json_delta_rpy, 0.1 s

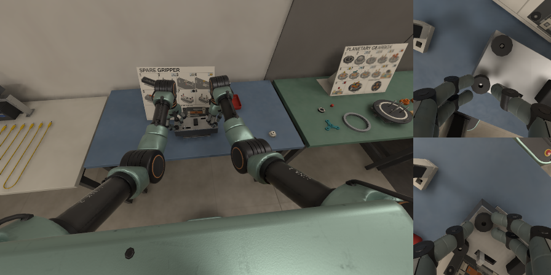R 621 -106 908, 0 0 -100, -67 74 0, 22, tips 0 -20 145, 12 20 146, -12 19 146. L 619 105 907, 1 0 -100, 41 -91 0, 22, tips 0 20 144, 12 -18 146, -12 -19 146. Base. Camera 124 -7 1530, 54 -5 -84, -10 -100 0

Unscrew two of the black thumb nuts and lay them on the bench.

{"right": {"rotation": {"roll": 0.0, "pitch": 0.0, "yaw": -12.2}, "grip": 0.20}, "left": {"rotation": {"roll": 0.0, "pitch": 0.0, "yaw": -12.3}, "grip": 0.20}}
